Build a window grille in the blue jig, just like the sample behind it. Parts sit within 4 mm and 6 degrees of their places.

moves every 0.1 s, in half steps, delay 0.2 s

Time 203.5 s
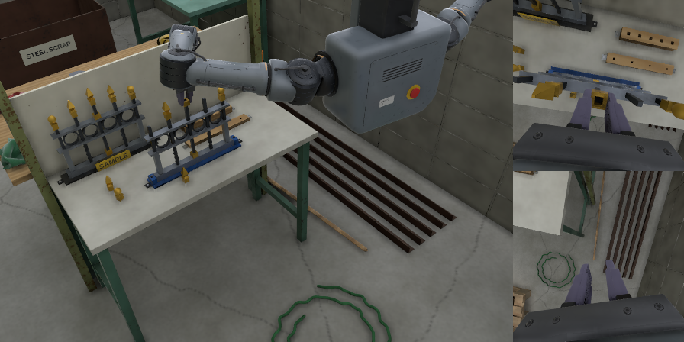C541 R604725697478597513551500586026e684656655 L418743623484597520580500560025e435660538

L500552500
L500550500
L500538500
L500524500
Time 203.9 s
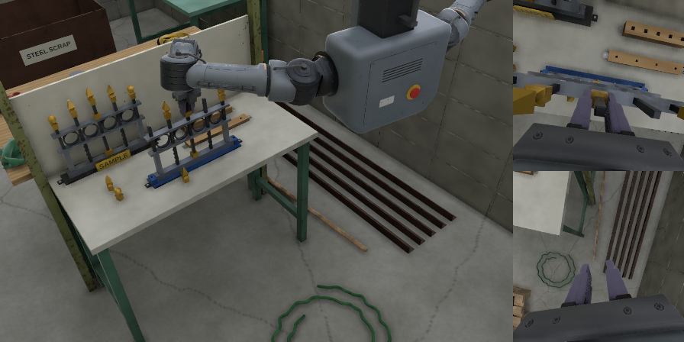C541 R604725697478597513551500586026e684656655 L418755623484597520580500560025e435664539

hold
hold
hold
hold
L500502500500500500516
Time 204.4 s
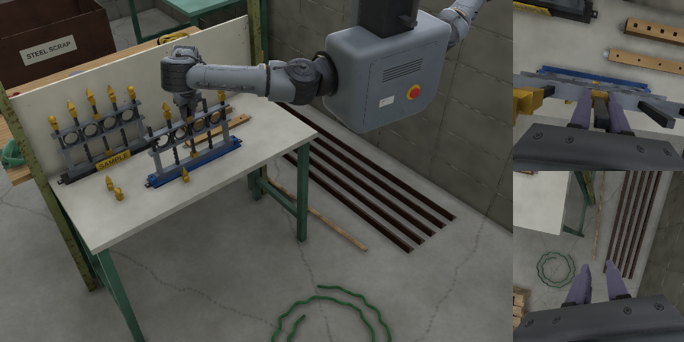C541 R604725697478597513551500586026e684656655 L418759623484597521580500560025e435666540

hold
hold
hold
hold
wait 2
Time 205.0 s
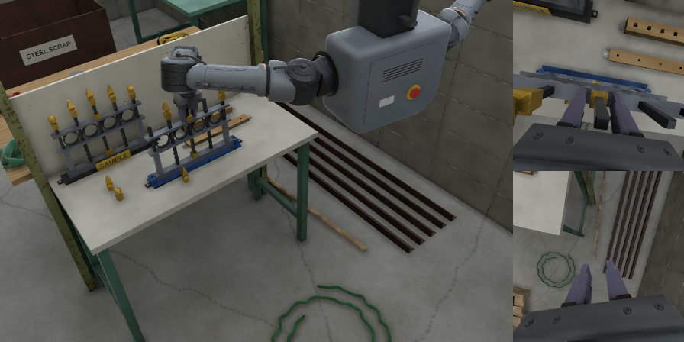C541 R604725697478597513551500586026e684657655 L418759623484597521580500560041e435666540

hold
L504480493
L509460485
L518460467
L528474447
L532498428
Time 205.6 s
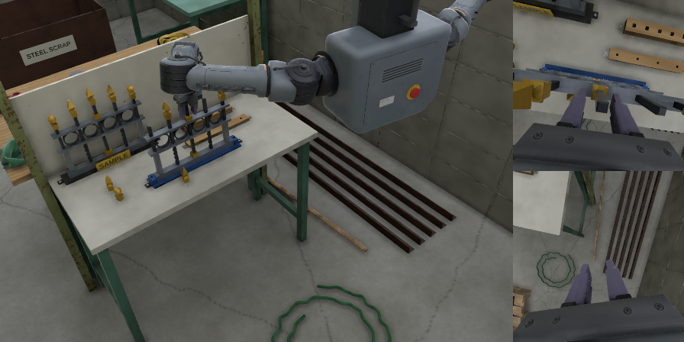C541 R604725697478597513551500586026e684656655 L419754621484596521580500560041e435665537

L531520418
L519542420
L504560428
L493574439
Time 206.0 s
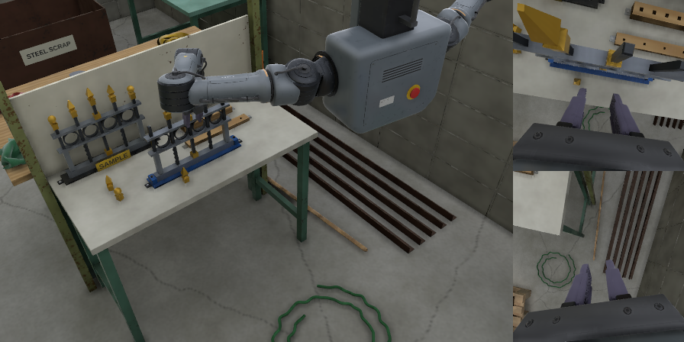C541 R604725697478597513551500586026e684657655 L426755605484596521580500560041e436668521

L482580449
L472584462
L465586474
L459584491
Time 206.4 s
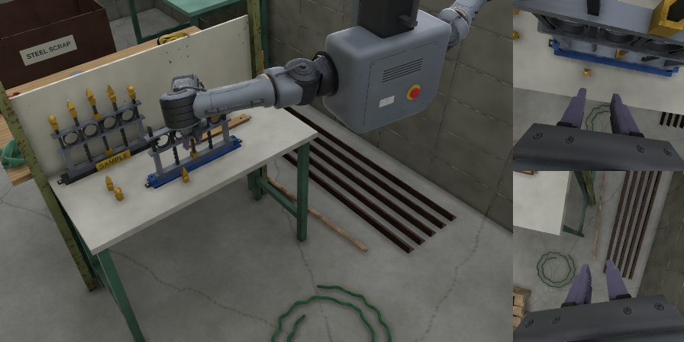C541 R604725697478597513551500586026e684657655 L423772592484597521580500560041e438674510

L460580504
L470568510e490518543
L484550511e495520532
L494524506e498512515
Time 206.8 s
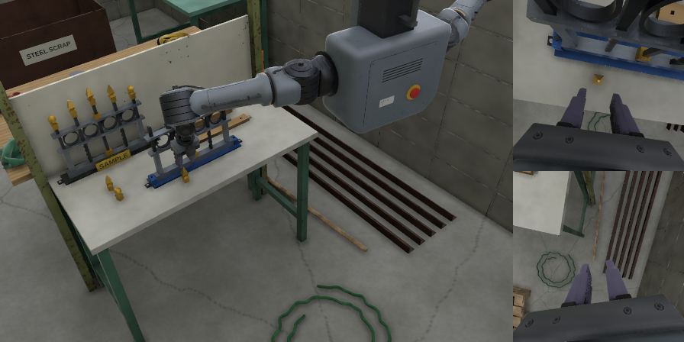C541 R604725697478597513551500586026e684656655 L415790590484597520580500560041e437677516

L499506502
L499500502
hold
hold
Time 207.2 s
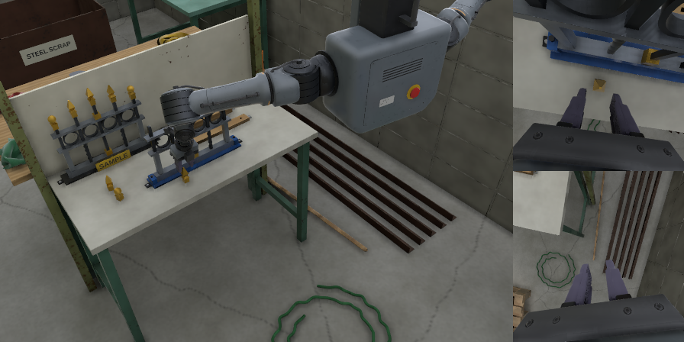C541 R604725697478597513551500586026e684656655 L413795591484597521580500560041e436680521

hold
L498514503500502500500
L495530509
L495538511
L494540510
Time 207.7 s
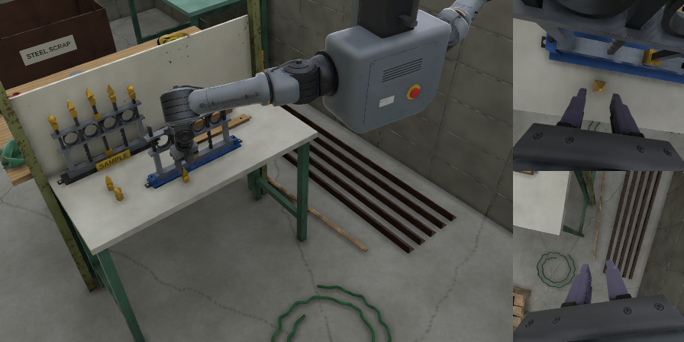C541 R604725697478597513551500586026e684656655 L413797592484597521580500559041e436680522

L492542509
L492542509
L496536507
L497524505
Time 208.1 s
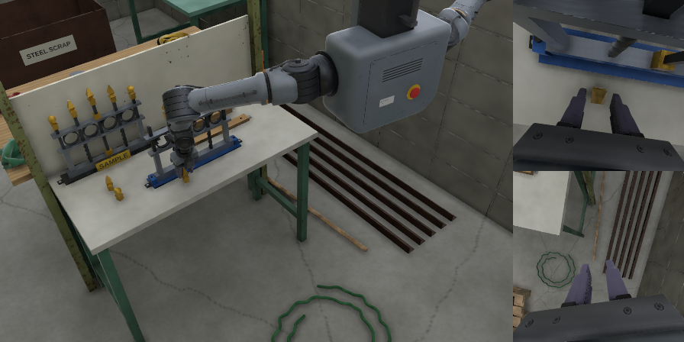C541 R604725697478597513551500586026e684656655 L411806594484597521581500559041e435684529

L498512503
hold
hold
L500500500501500498460
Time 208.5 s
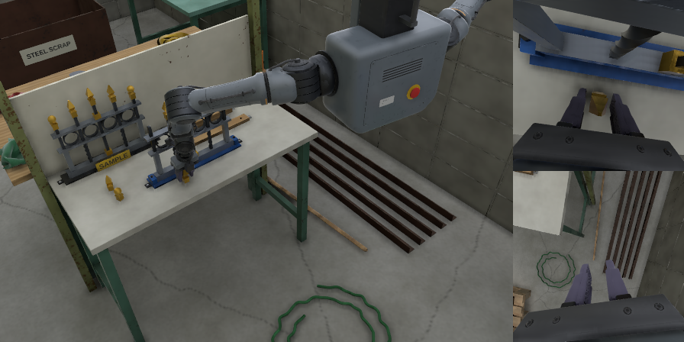C541 R604725697478597513551500586026e684656655 L411811595484597521580500559041e435687533

hold
hold
hold
hold
hold
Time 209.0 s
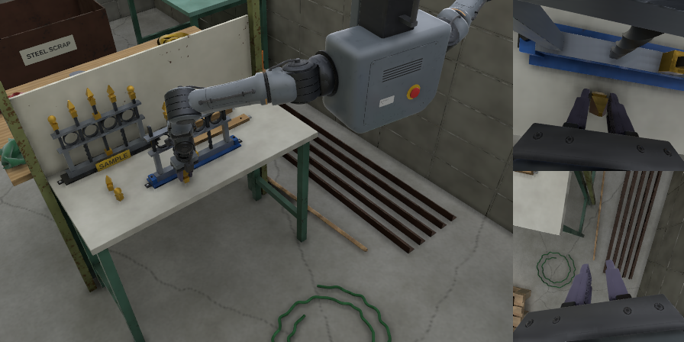C541 R604725697478597513551500586026e684656655 L411811595485597521580499559024e435687533

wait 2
L503482499
L508464495
L528456484
L553458474
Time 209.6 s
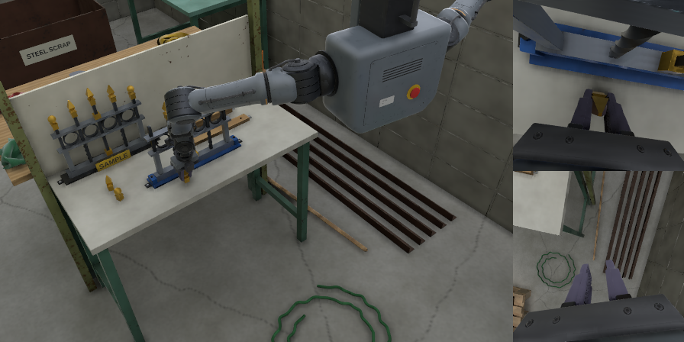C541 R604725697478597513551500586026e684656655 L411809595485597521581499559023e435686532

L577462470
L588462472
L590456480
L590450492498500499500
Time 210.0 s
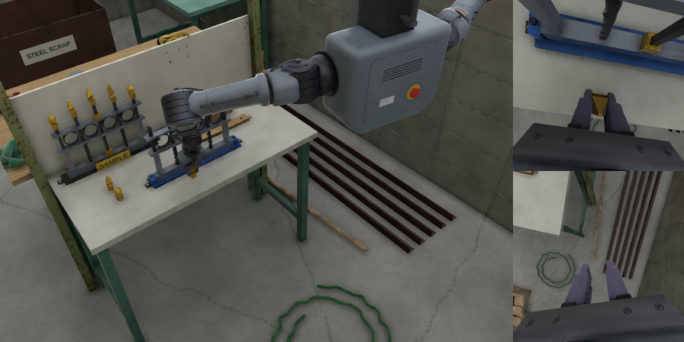C541 R604725697478597513551500586026e684656655 L422800590485596521580500559023e436682521

L581440510
L571432525
L559424538
L545420549
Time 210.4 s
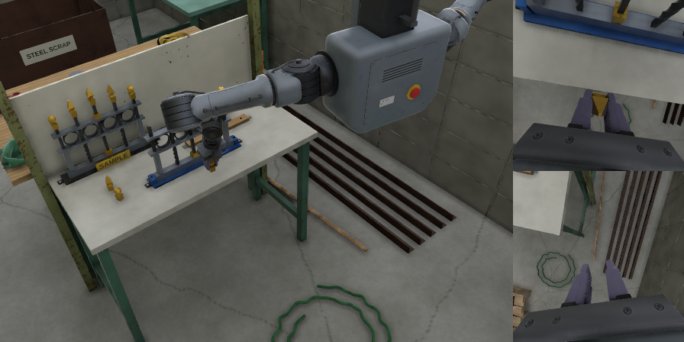C541 R604725697478597513551500586026e684656655 L441789588485597521580500559023e438679513

L536418557
L526418561e486474564
L517418564
L507418565
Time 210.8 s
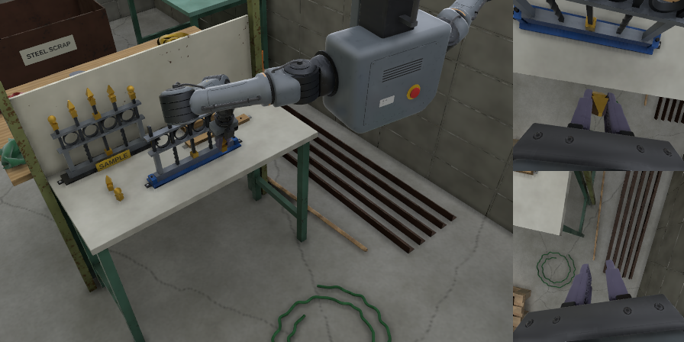C541 R604725697478597513551500586026e684656655 L453771598485597521581500559023e436677520

L497418566
L487420567e501458557
L475422567e505440553
L463426564e510436546
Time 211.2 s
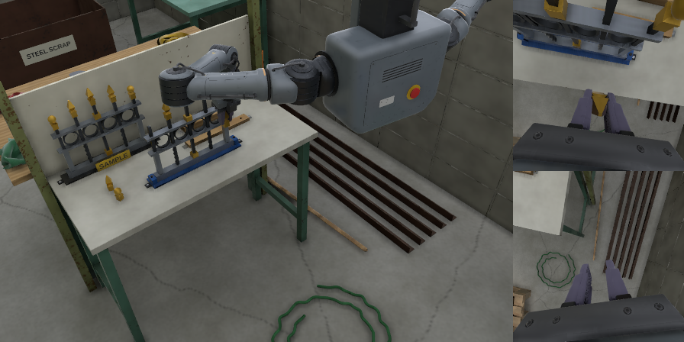C541 R604725697478597513551500586026e684657655 L455753612485597521580500559023e434670534

L448432562e510446537
L438444558e511458532
L436466547
L442488537
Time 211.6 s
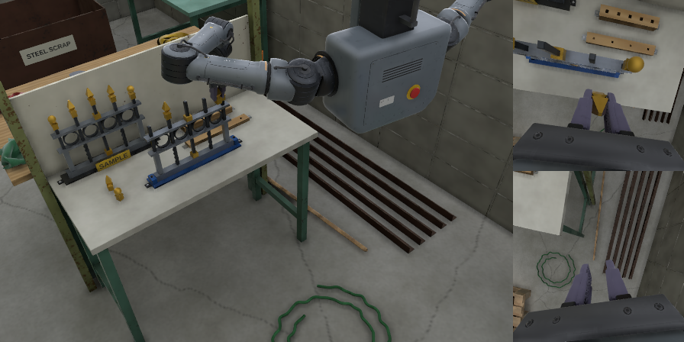C541 R604725697478597513551500586026e684656655 L447737626485597520580500559023e436657544

L460514523
L477528511
L491522504
hold
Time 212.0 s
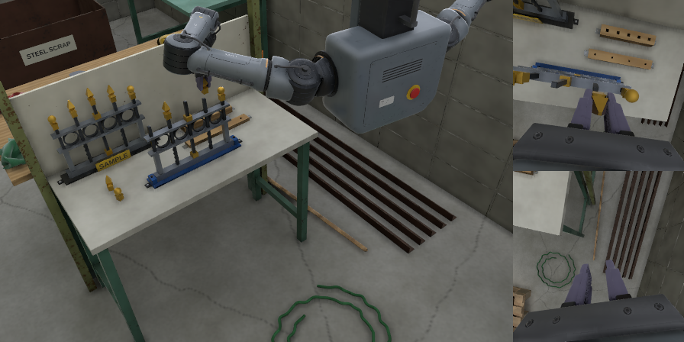C541 R603725697478597513551500586026e684657655 L435734635486597520580500559023e437655549

hold
hold
L499510502
L499520502
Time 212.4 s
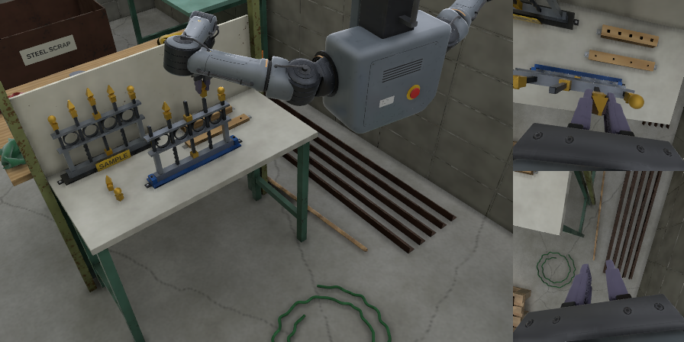C541 R604725697478597513551500586026e684657655 L434737635485597521580500559023e437656550

L500524500
L500524500
L498524499
L500522500
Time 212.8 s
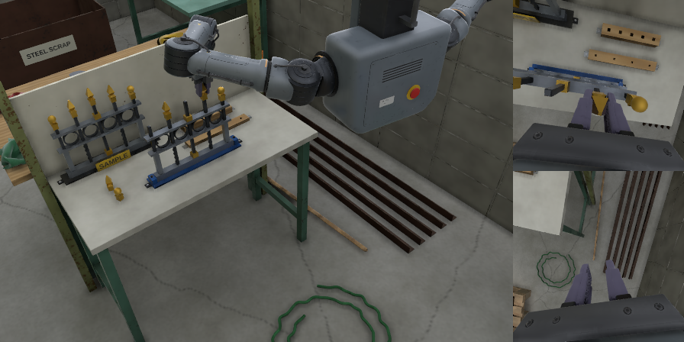C541 R604725697478597513551500586026e684657655 L434741636485597521580500559023e437658550

hold
L500502500
hold
hold
L500502500500500500516
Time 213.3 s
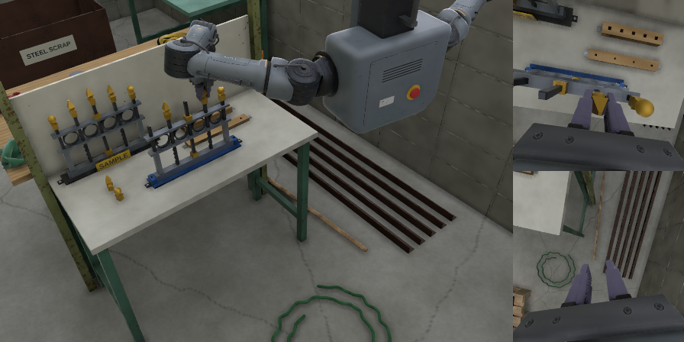C541 R604725697478597513551500586026e684657655 L434745636485597521580500559023e437659551

hold
hold
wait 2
L500500500
hold
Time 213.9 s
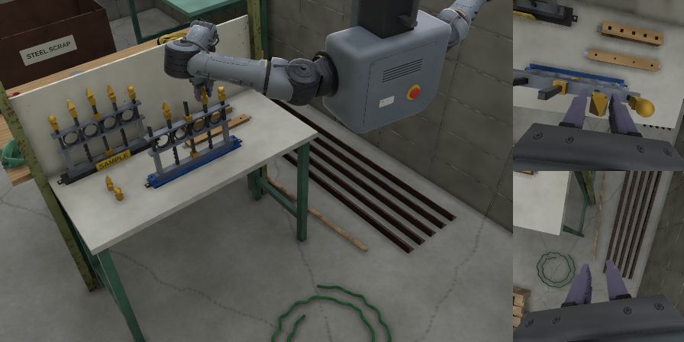C541 R604725697478597513551500586026e684657655 L434745636485597521580500559039e437660551

hold
L503474495
L506446490500498500508e502474485
L502422485503496502500
L493410481504494505500e505460468
L475406480504492505500e507460469
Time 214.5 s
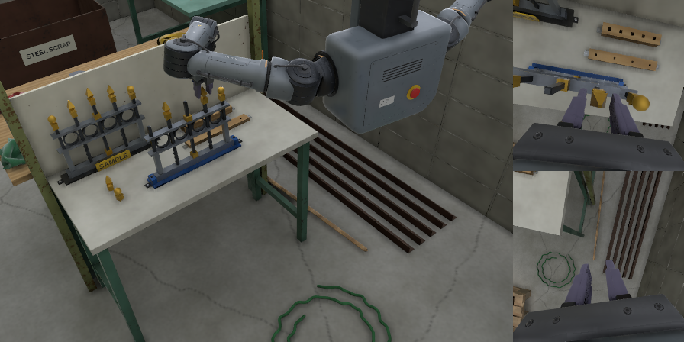C541 R604725697478597513551500586026e684656655 L434739635485597521580500560039e437657549

L458412481506492506500e508462467
L437428480506490506500e509464466
L422444478506490506500
L412464472506490506500
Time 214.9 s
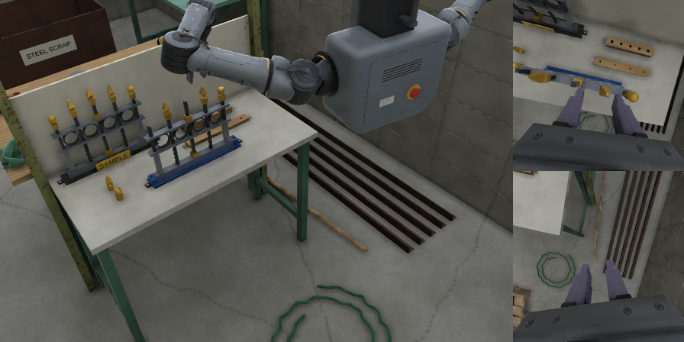C541 R604725697478597513551500586026e684656655 L429719630480595524577500564047e438649541

L406484466506490506500
L406502459507490507500
L412514453507492507500
L415522448505492508500
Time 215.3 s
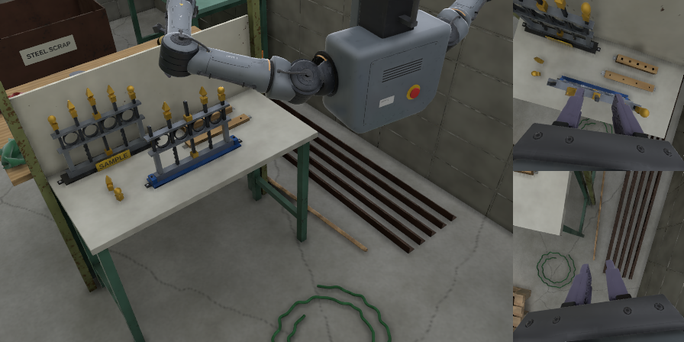C541 R604725697478597513551500586026e684657655 L410711624474593527572500570047e438648534

L416528446505490508500
L418530445505490508500
L421528442506492506500
L420524444
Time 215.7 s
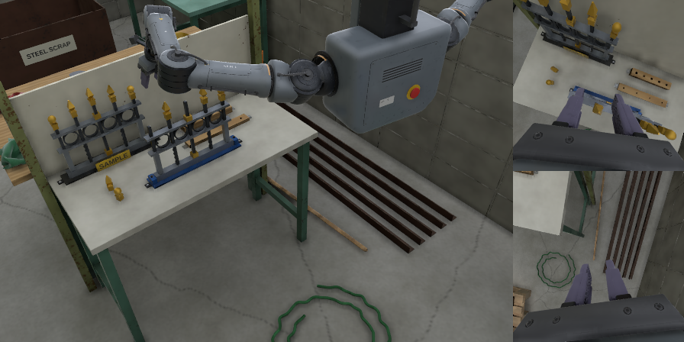C541 R604725697478597513551500586026e684656655 L390715614468590529567500574047e437656525

L418516445501498503500
L416502449
L418490454
L431482467
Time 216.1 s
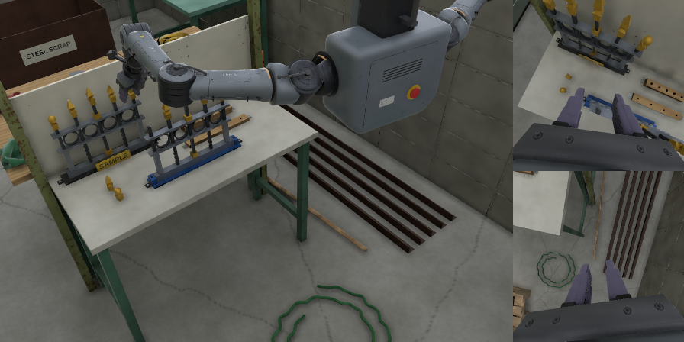C541 R604725697478597513551500586026e684656655 L372720601464588530564500577047e437662519

L451480480
L476488490
hold
hold
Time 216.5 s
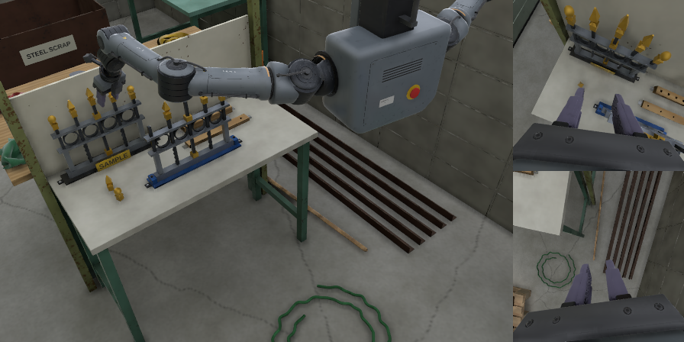C541 R603725697478597513551500586026e684656655 L357717594464588530564500577047e436660523

hold
B500499501
B500499511
R502500501 B500500526
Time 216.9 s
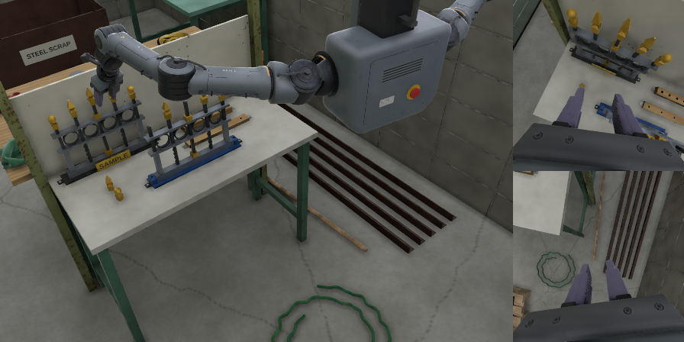C541 R604725697478597513551500586026e684656655 L356717593464588530564500577047e436660524

L498500499 B500500537
B500500535
B500500520
hold
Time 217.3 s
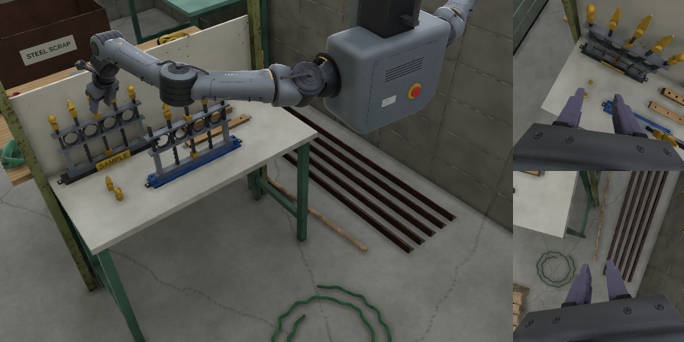C541 R594725699477597512545500589026e677657662 L354717578462588527558500581047e439660514

hold
hold
hold
hold
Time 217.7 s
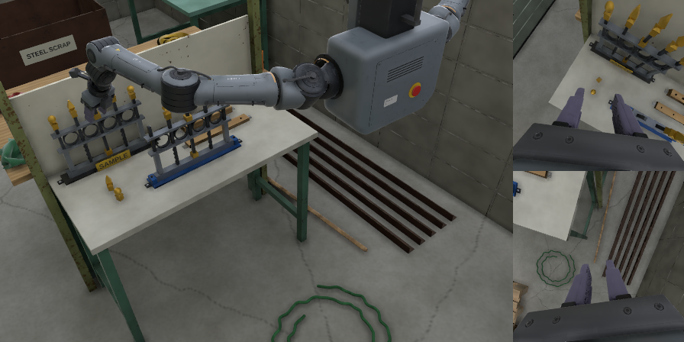C541 R589725699477597511542500591026e673656665 L354717570461588526555500583047e440660509

R500504500 L500504500
R500510500e500510500 L500510500e500510500
R500520500e500522500 L500520500e500522500
R500530500e500532500 L500530500e500532500
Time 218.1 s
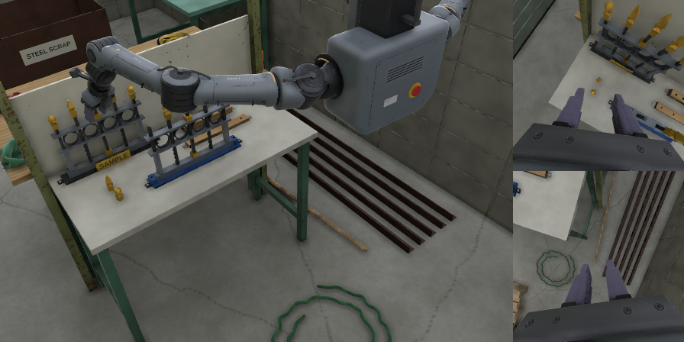C541 R589726699477597511542500591026e673657665 L354717570461588526555500583047e440660509

R500538500e500536500 L500538500e500538500
R500544500e500540500 L500544500e501542498
R500548500e500544500 L500550500e501544498
R500550500e500546500 L500550500e501546498
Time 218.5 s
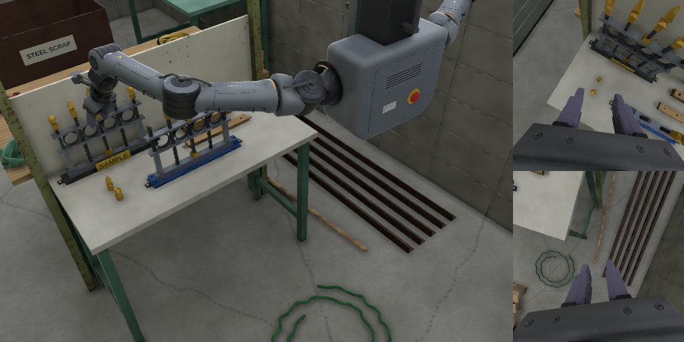C541 R589732699477597511542500591026e673663665 L354724570461588526555500583047e440666509

R500546500e500546500 L500544500e501544498
R500544500e500544500 L500542500e500544500
R500542500e500544500 L500542500e500544500
R500542500e500544500 L501544498e500544500
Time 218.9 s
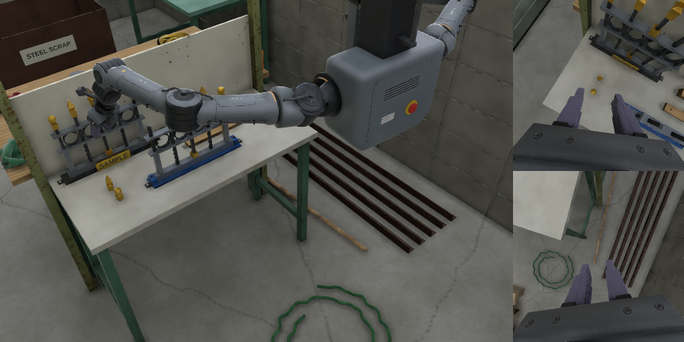C541 R589743699477597511542500591026e673673665 L354735570461588526555500583047e440676509

R501544498e500544500 L500544500e500544500
R500544500e500542500 L500542500e500542500
R500540500e500540500 L500540500e500540500
R500538500e500540500 L500540500e500540500
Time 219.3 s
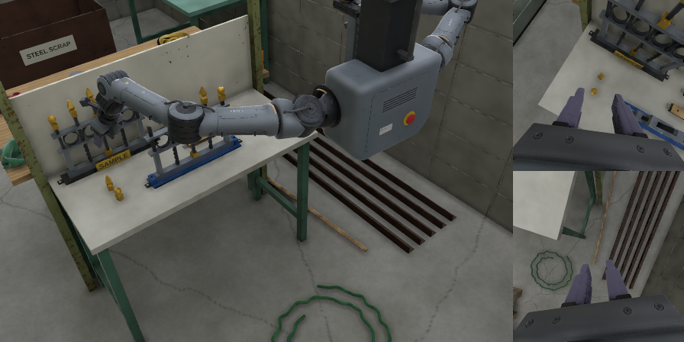C541 R589753699477597511542500591026e673683665 L354744570461588526555500583047e440686509

R500538500e500540500 L500538500e500540500
R500540500e500540500 L500540500e500540500
R500540500e500540500 L500542500e501540498
R500540500e500540500 L500540500e501540498
